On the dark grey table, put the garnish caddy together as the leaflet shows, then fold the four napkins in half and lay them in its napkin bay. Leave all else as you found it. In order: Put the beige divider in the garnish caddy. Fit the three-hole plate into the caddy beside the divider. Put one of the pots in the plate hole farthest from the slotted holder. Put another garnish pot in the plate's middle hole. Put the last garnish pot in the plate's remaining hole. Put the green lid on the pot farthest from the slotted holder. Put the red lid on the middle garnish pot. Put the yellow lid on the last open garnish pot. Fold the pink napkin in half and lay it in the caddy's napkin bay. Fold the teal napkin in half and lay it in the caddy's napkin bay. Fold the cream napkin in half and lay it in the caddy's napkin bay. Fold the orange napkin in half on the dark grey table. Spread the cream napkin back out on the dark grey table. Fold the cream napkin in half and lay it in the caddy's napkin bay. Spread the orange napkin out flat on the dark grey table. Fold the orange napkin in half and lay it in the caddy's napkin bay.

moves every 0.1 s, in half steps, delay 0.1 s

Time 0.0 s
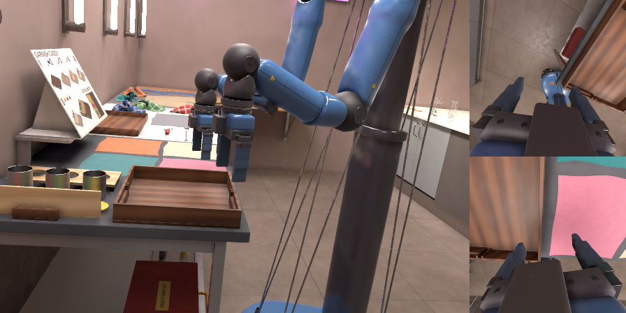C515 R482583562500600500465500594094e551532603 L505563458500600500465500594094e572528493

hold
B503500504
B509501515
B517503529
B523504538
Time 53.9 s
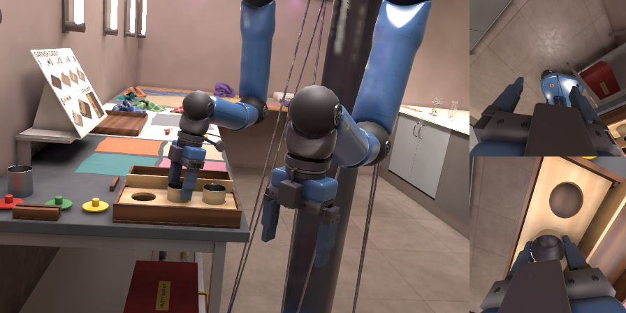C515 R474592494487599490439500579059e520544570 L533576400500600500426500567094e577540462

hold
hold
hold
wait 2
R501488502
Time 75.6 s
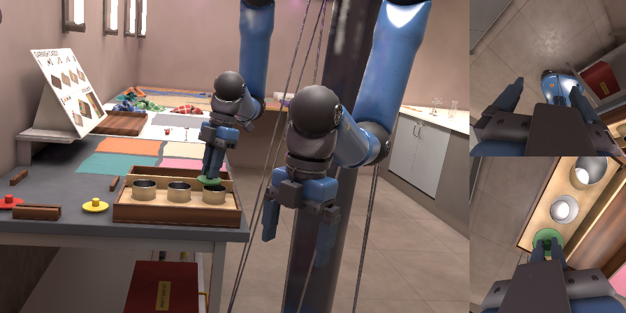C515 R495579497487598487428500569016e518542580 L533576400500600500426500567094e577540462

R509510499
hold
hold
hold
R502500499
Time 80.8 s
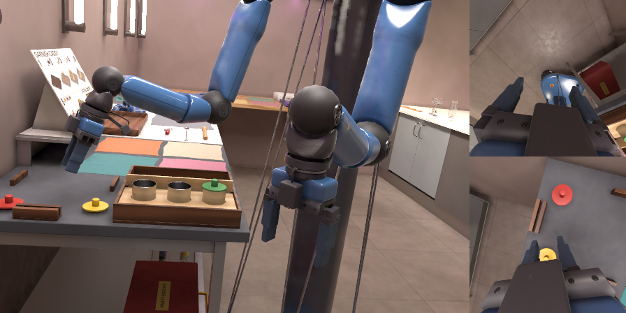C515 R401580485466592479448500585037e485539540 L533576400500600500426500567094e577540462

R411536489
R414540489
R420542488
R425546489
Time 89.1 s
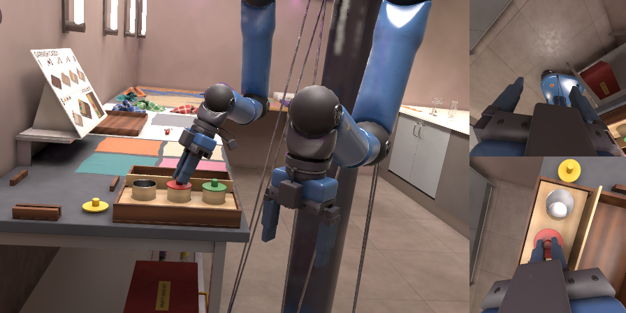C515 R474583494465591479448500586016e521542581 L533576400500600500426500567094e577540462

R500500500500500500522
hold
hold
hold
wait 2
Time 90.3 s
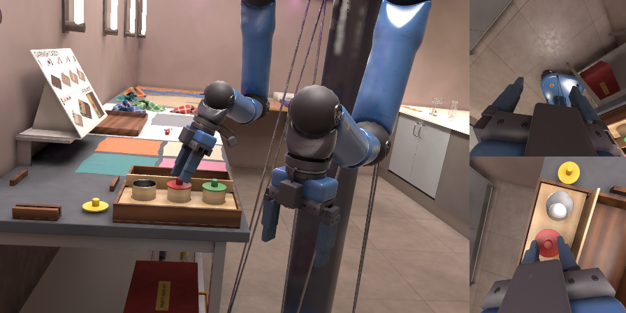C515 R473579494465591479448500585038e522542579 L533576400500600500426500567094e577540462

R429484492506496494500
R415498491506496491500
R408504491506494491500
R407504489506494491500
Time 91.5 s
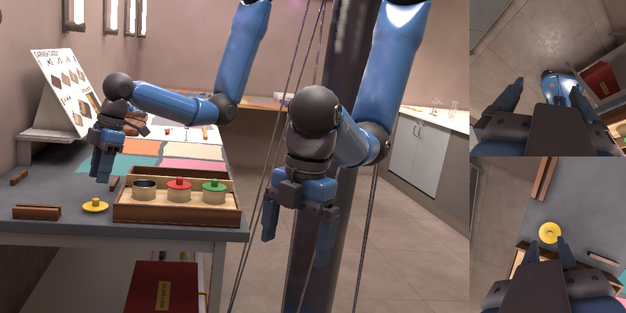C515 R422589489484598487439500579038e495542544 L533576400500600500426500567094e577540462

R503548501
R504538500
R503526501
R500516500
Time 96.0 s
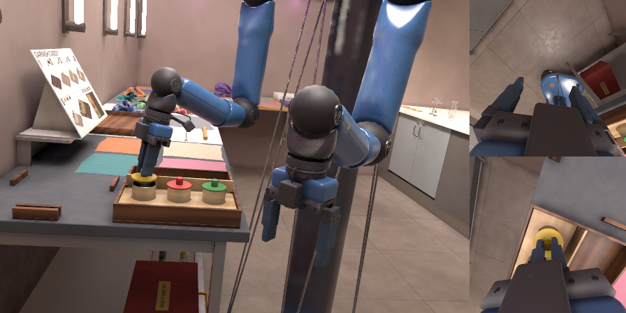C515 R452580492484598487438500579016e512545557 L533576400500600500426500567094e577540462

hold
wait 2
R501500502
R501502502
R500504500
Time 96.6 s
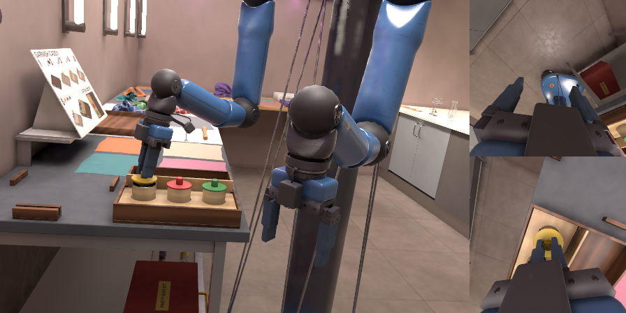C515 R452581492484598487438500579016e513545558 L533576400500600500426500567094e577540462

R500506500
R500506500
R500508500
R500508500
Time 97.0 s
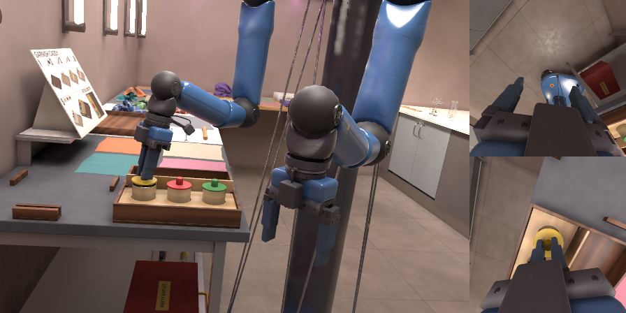C515 R452582492484598487438500579016e513545558 L533576400500600500426500567094e577540462

R501506502
R501504502
R500504500
hold
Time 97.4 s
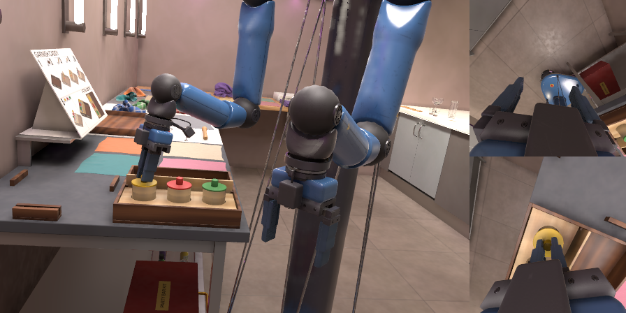C515 R452584492484598487438500579016e513545558 L533576400500600500426500567094e577540462

R500504500
hold
hold
R500500500
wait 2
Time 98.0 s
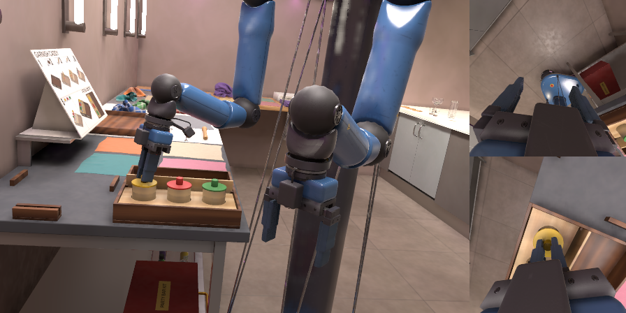C515 R452584492484598487438500579016e513545558 L533576400500600500426500567094e577540462

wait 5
R500500500500500500524
hold
hold
hold
hold
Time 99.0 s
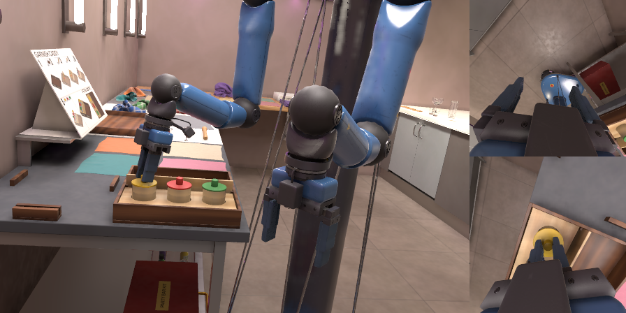C515 R452584492484598487438500579036e513545558 L533576400500600500426500567094e577540462

hold
hold
hold
R500488500
R500476500
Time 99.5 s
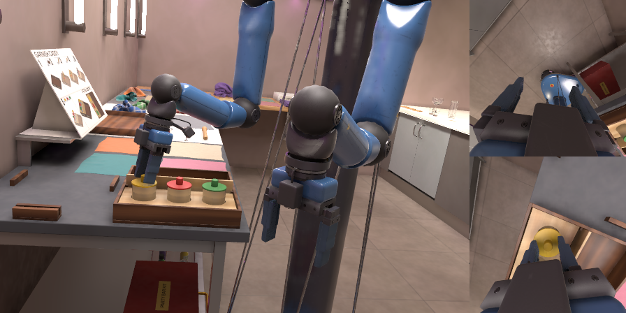C515 R452583492484598487438500579040e513545558 L533576400500600500426500567094e577540462

R500468500
R500464500
R500470500
R500480500
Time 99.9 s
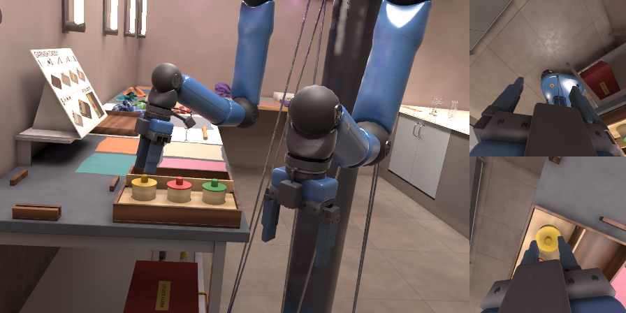C515 R452576492484598487438500579040e512545556 L533576400500600500426500567094e577540462

hold
hold
hold
B499498497
B494492488
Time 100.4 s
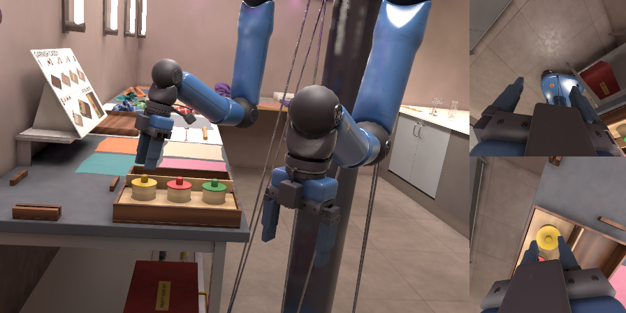C515 R452575492484598487438500579040e511545557 L533576400500600500426500567094e576540463

B488484477
B482476466
B477470457
B474466451
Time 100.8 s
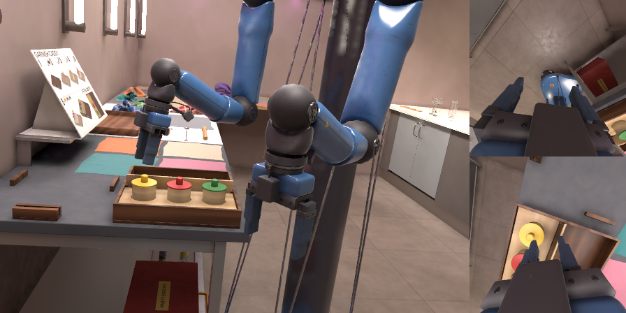C515 R447575511482598489445499583040e511545574 L520576412500600501432499573094e567540474

B473465448
B473465448
B475468452
B479473459
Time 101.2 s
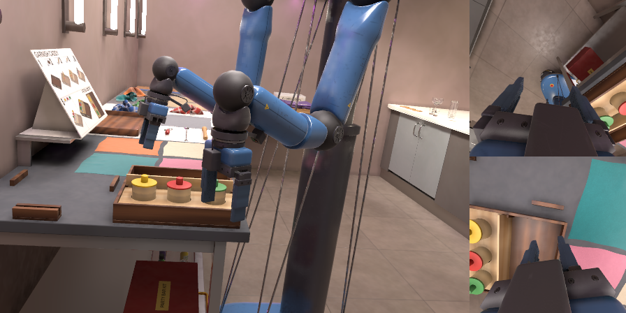C515 R441575552481598491459500591040e515545602 L498575442500600500444500583094e554540494

B484479468
B490486480
B496494491
B498494492
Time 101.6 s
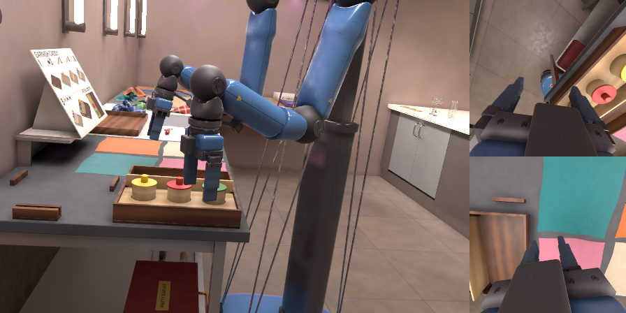C515 R441575573480598492467501594040e518545613 L489575459500600499451501587094e550540503

B497485483
B495474471
B493465461
B490458454
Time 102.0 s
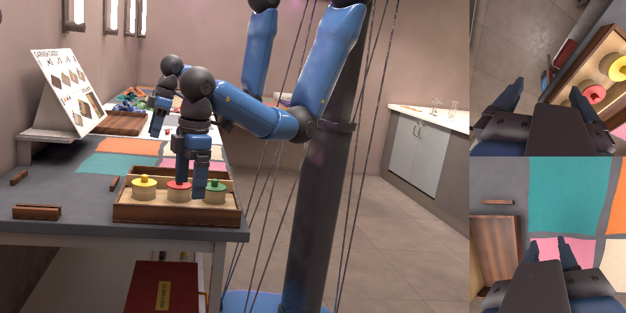C515 R439574586480598495473499596040e518545627 L479576469500600501457499590094e541540514

B489455450
B490455450
B491459453
B491465459
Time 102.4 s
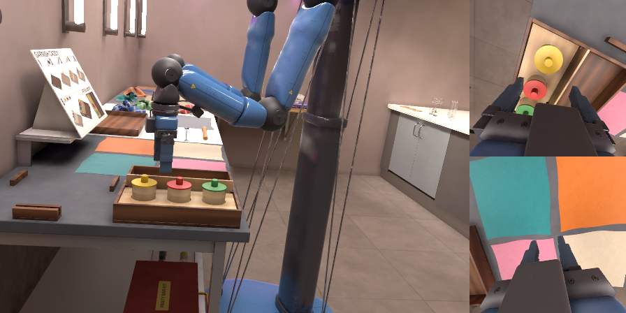C515 R437575628479598497488501599040e521545653 L458575506500600500472501596094e526540539

B493472467
B496481478
B499492490
hold
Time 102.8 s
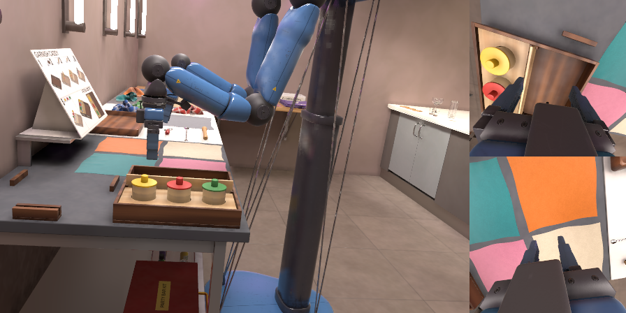C515 R439575649479598499497501600040e525545664 L449575526500600499480501598094e522540550

hold
hold
hold
hold
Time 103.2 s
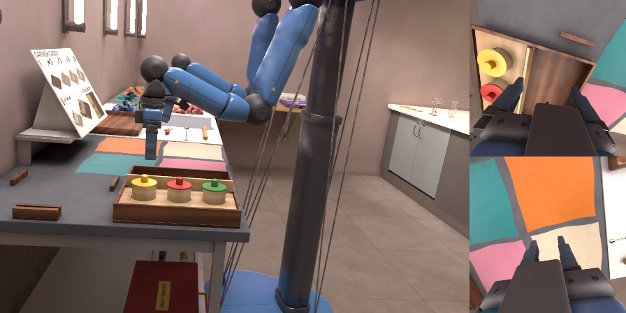C515 R439575647479598500497500600040e524545664 L449576524500600500480500598094e521540550

hold
hold
hold
hold
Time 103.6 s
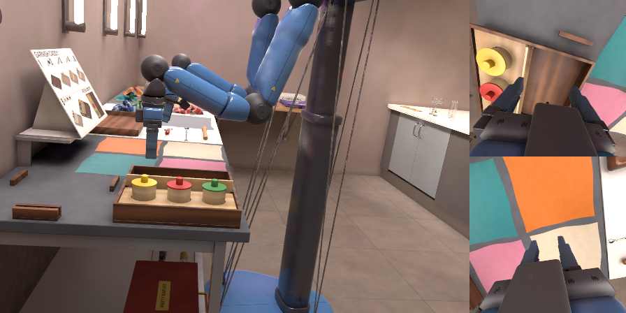C515 R439575649479598499497500600040e524545664 L449575526500600500480500598094e521540550

R504500495500496500506 L504502502500506500460
R509502492502490499500 L507502512500512500460
R514504489502482499500 L511502522500516500460
R517506485502476499500 L514504527500522500500
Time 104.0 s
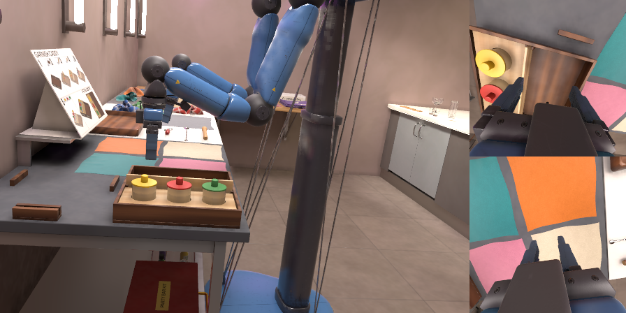C515 R440575646480598499491499600046e526545664 L450576527500600500486500599089e523541551

R521508480502472496500 L518506529500528500464
R523508476504468495500 L519508531500532500500
R525508475505468497500 L520508532500534500500
R525508475503468498500 L519508535500534500500
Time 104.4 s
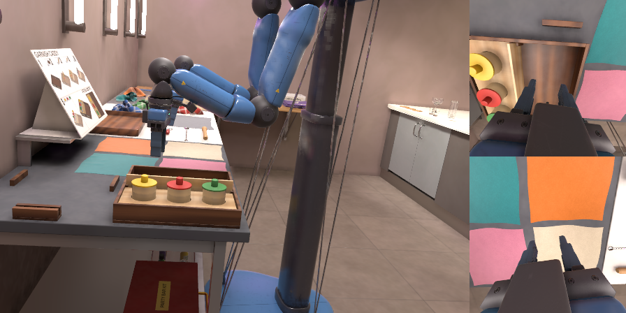C515 R445577642482598497469497595046e528545665 L454578533500600500509500600046e529542554

R525508475502466496500 L519508535500532500500
R526508477502468496500 L519508535500532500500
R526508477502468496500 L519508535502534499500
R523508476502468496500 L519508535502534499500
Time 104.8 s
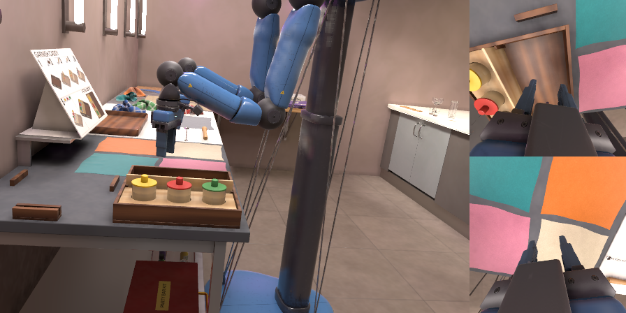C515 R450579637486599496446496584046e530545666 L458579541500600500534500594046e534544556

R523508476503468498500 L520508532500532500500
R525508475505466497500 L520508532500532500500
R525508475504468495500 L521508534500534500500
R524508478502468496500 L519506535500534500500
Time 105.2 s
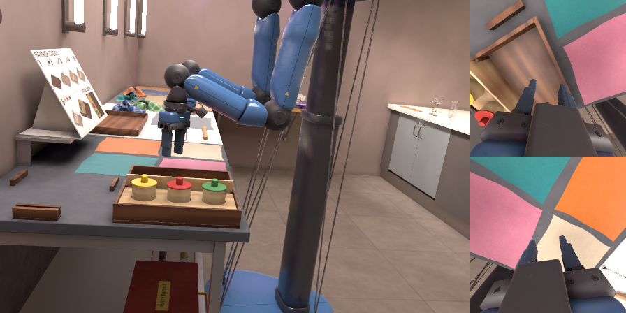C515 R456581631489599496426495567046e531545667 L463581549500600500557500582046e540544558

R524508478502466496500 L519508535502532499500
R523508476502468496500 L519508535502532499500
R525508475503468498500 L520508532500532500500
R526508477503468498500 L518508533501534502500
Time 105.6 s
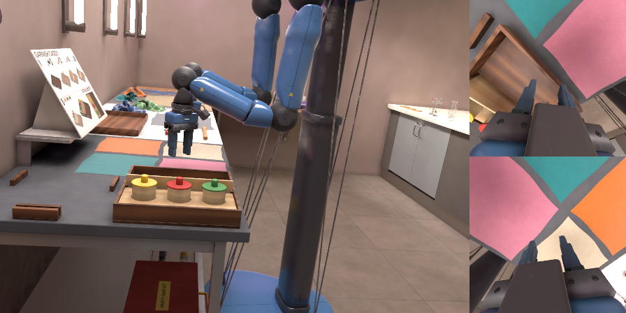C515 R461583626493600496412496547046e532545667 L467583557500600500576500565046e545545559

R524508478502468496500 L519508535501534502500
R524510478502468496500 L521508534500532500500
R524510478502466496500 L521508534502532499500
R522510479504466495500 L518508533502534499500
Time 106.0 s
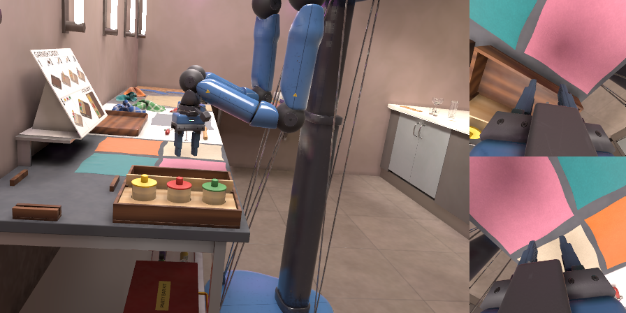C515 R466585621496600497403497523046e532545668 L472585564500600500590500543046e550545559

R519512481505468497500 L516510530500534500500
R517516482503468498500 L517516527500532500500
R520526483502472496500 L516524526500530500500
R520536483501480497500 L513532525500526500500
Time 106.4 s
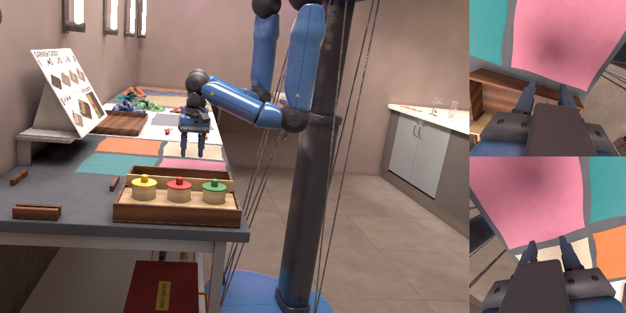C515 R471588617499600500400499498046e531545668 L475588571500600500598500519046e553545558

R513552487500488500500 L511548519502514499500
R506560494500496500500 L507562512
R501550497 L504556507
R500534500 L501540502
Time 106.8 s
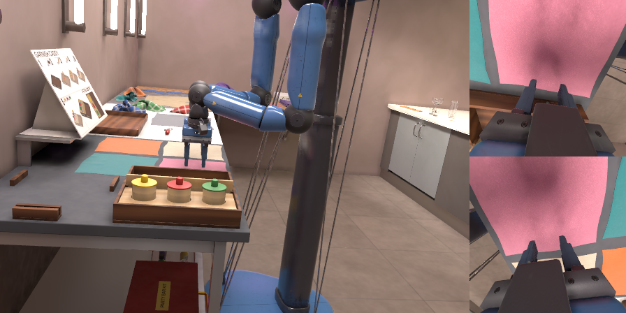C515 R473600615500600500400500490046e532545669 L477600575501600500600499510046e555545557

R500522500 L500526500
R500514500 L500514500
R502506499 L500506500
hold
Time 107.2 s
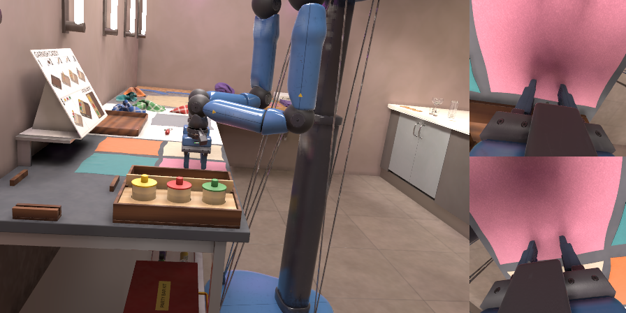C515 R473605614500600500400500490046e532545669 L477605575501600500599499510046e555545557

R500500500
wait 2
R500502500 L500502500
R500504500 L500504500
R500506500 L500506500
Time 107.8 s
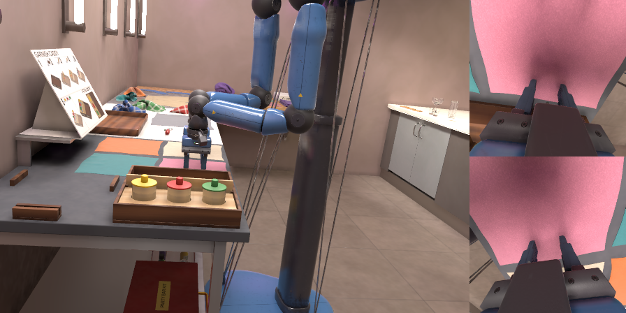C515 R473605614500600500400500490046e532545669 L477605575500600500599500510046e555545557

R500506500 L500506500
R500506500 L500506500
L500508500
L500506500
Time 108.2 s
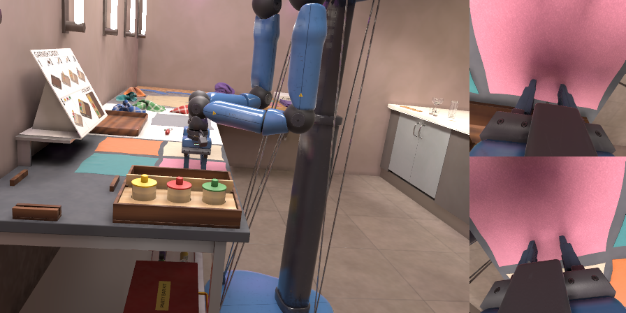C515 R473606614500600500400500490046e532544669 L477606575500600500599500510046e555544557

hold
hold
R500506500500500500493 L500506500500500500493
hold
R500504500
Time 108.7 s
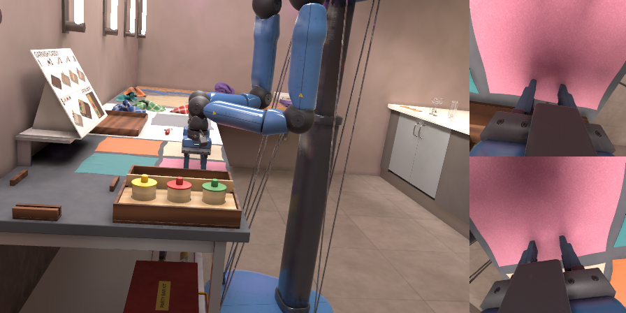C515 R473606614500600500400500490040e532545669 L477606575500600500599500510039e555545557

R500504500500500500493 L500504500500502500493
hold
R498506501500500500493 L500504500502500499493
hold
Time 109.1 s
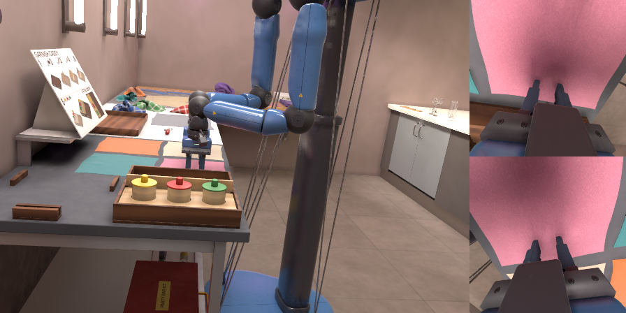C515 R473606614500600500400500490028e532545669 L477606575500600500600500510026e555545557

R501506502500500500493 L500506500500500500493
hold
R500506500500500500493 L502506499500500500493
hold
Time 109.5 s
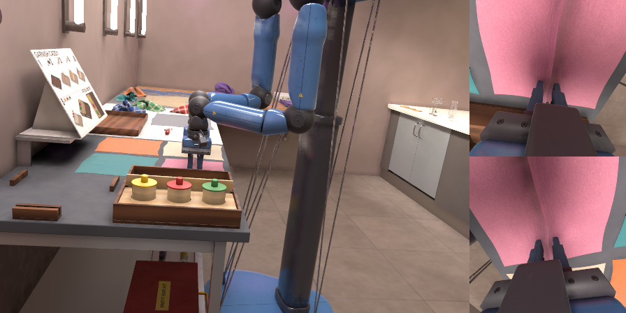C515 R473606614500600500400500490015e532545669 L477606575500600500600500510014e555544557

R498506501502500499494 L499506498500500500495
R498504501
R498504501500500500497 L499506498502500499497
hold
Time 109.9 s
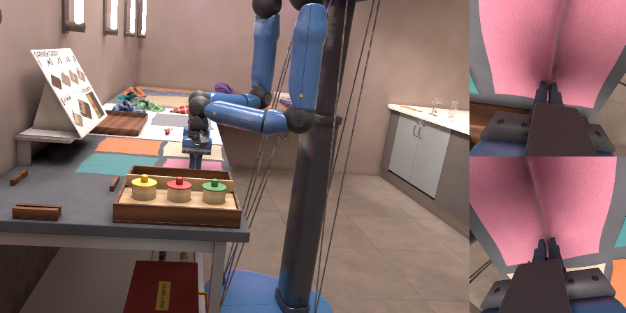C515 R473606614500600500400500490004e532545669 L477606575500600500600500509003e555545557

R501506502500500500497 L500504500500500500497
hold
L500506500
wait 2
R500506500502500499504 L500506500500500500504
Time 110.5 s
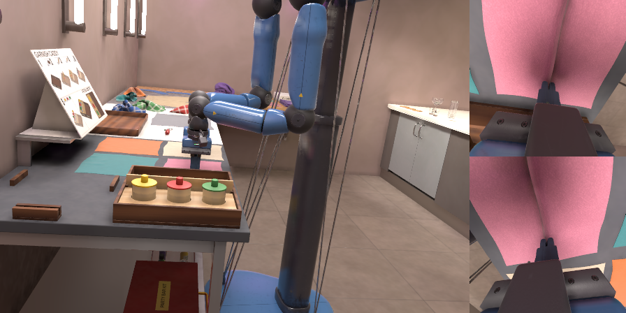C515 R473606614500600500400500490002e532545669 L477606575500600500600500509002e555544557

hold
R501506502500500500500
hold
hold
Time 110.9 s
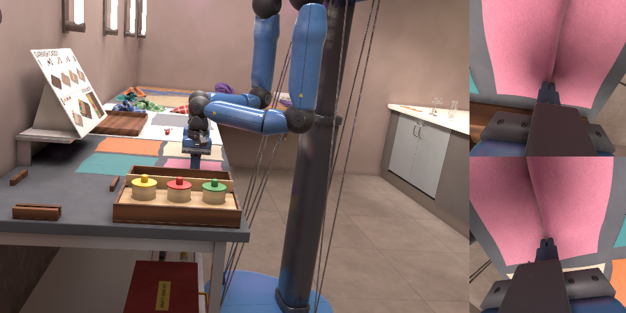C515 R473606614499600500400499490002e532545669 L477606575500600500600500510002e555545557

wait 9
R500500500 L500500500
R500494500500500500500 L500492500500498500500
R498482501499500503500 L500482500499498503500
R501472502500500504500 L500472500500500504500
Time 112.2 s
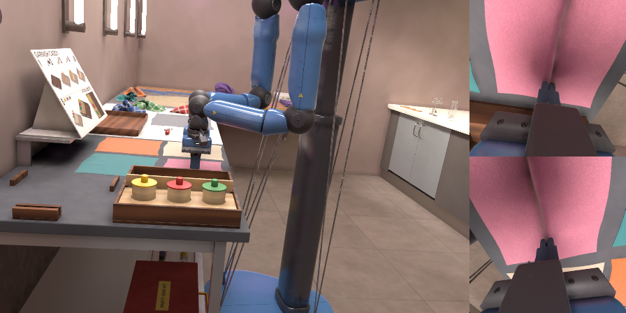C515 R473604614499600500400499490002e532545669 L477604575499600500599501510002e556545557

R503464501500500507500 L502462499500500507500
R503458501500500507500 L502456499500500507500
R500452500500500507500 L500452500498500508500
R498450501499500510500 L500450500497500511500
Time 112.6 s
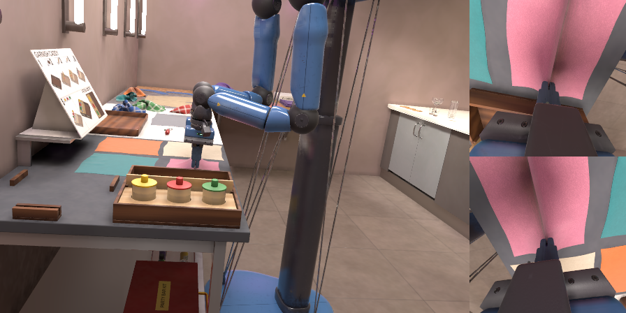C515 R473594614493600499401493490002e533544671 L477594575493600500599507510002e559544556

R498448501498500513500 L500448500498500513500
R500446500499500514500 L500446500498500513500
R500444500499500514500 L500446500498500513500
R502446499499500514500 L500446500498500513500
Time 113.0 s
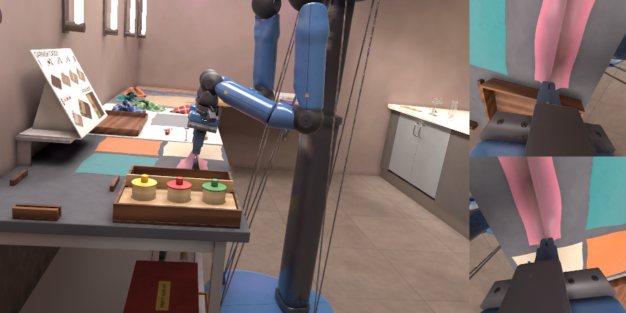C515 R473582614483598498402483490002e535544673 L477582575483599499598517510002e562544555

R500454500500500512500 L500452500498500513500
R500464500499500510500 L499464498499500510500
R500474500 L499474498500500507500
R500482500500500504500 L500482500
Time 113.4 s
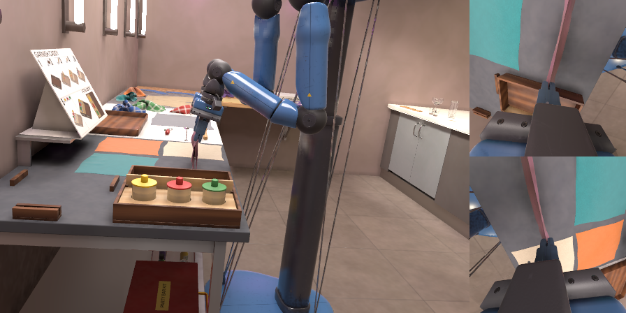C515 R473574614475597498404475490002e535544674 L477573575475597498596525510002e564543554

L500492500499500503500
R500498500
hold
hold
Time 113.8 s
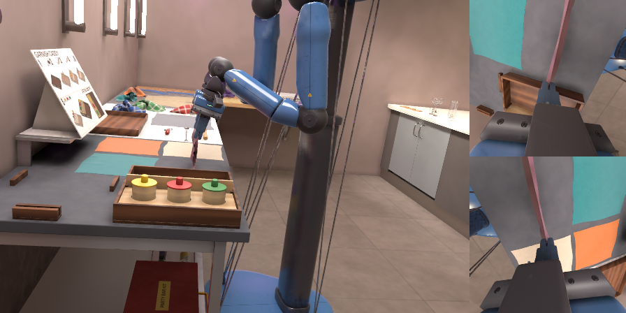C515 R473572614474597498404474490002e535544674 L477572575474597498596526510002e564543554

hold
hold
hold
hold
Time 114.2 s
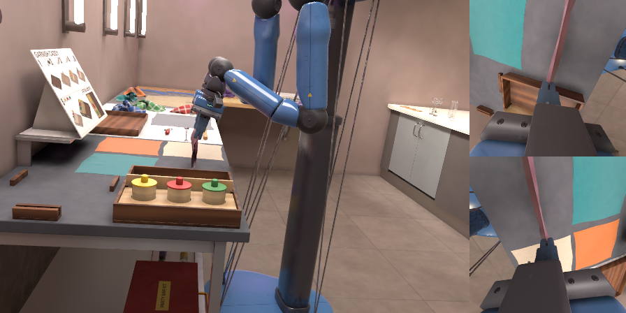C515 R473573614474597498404474490002e535544674 L477572575474597498596526510002e564543554

hold
hold
hold
hold
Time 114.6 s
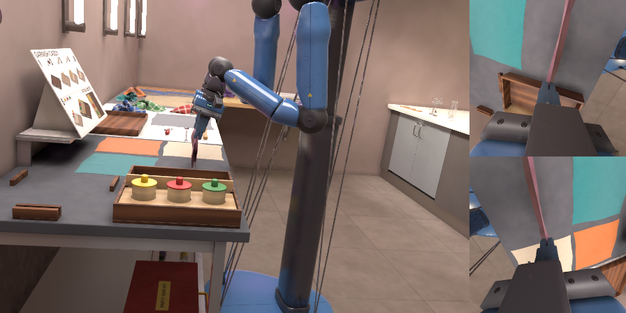C515 R473573614474597498404474490002e535544674 L477572575474597498596526510002e564543554

hold
R496498498500494500500 L502498496500496500500
R490496492501490502500 L506496494501490502500
R484496486502486503500 L508494490502484503500
R482494483503480505500 L511494487502480503500
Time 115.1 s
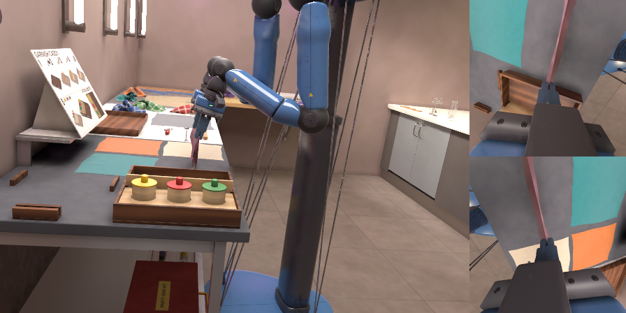C515 R471572613473596497405473483002e534544673 L478572573473596497595527517002e566543554

R478492479503474505500 L512494485503474505500
R474492473503472505500 L514492484503472505500
R475492471504470507500 L515490486503472505500
R474490469504470507500 L515492486503470505500
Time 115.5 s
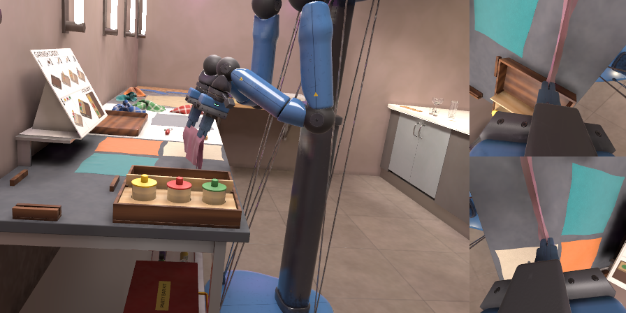C515 R466570607470595493412470463002e530545668 L481570570470595493588530537002e570542552

R474490469504470507500 L513492487504470507500
R475490466501470506500 L512492488502470508500
R476490465501470506500 L513490490501470506500
R476492465502472508500 L511490491501470506500
